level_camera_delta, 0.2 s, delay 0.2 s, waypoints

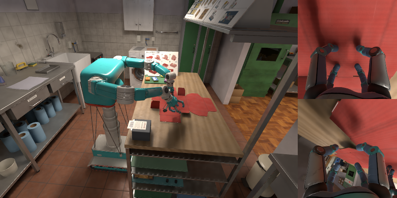R 238 615 879, 64 75 15, -6 -15 99, 60, tips 0 -37 123, 37 0 123, 0 36 123, -37 0 123. L 196 673 1129, 0 100 0, -76 1 -65, 60, tips 0 37 123, 37 0 123, 0 -37 123, -37 0 123. Base. Camera 688, 1 52 85, 100 -3 0

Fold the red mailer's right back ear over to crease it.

R575529500506499497501t500500500i500500500m500500500r500500500 L502512500500500500501t500500500i505500501m500500500r505500500 B500500500
